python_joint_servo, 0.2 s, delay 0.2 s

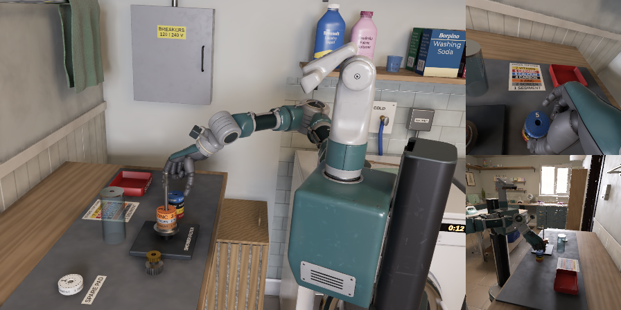R joints 110 59 -101 123 70 -63 84, 516 -102 95, 3 33 -94, 100 -10 0, 41, tips 15 8 124, 15 84 125, 6 44 74, -10 40 65, -21 39 59. Torso joints 589. Base. Camera -74 754 580, 41 -84 -34, -89 -45 5
arm.servo_j([1.920, 1.023, -1.756, 2.155, 1.225, -1.093, 1.465])
arm.gripper.move(0.041)
arm.move_thumb(0.015, 0.008, 0.124)
arm.move_index(0.015, 0.084, 0.125)
arm.move_middle(0.006, 0.044, 0.074)
arm.move_ring(-0.010, 0.040, 0.065)
arm.move_little(-0.021, 0.039, 0.059)
torso.move(0.589)
base.move(0.000, 0.000, 0.000)

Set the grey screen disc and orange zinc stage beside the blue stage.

arm.servo_j([2.070, 0.887, -1.679, 2.144, 1.390, -1.229, 1.551])
arm.gripper.move(0.040)
arm.move_little(-0.021, 0.040, 0.058)
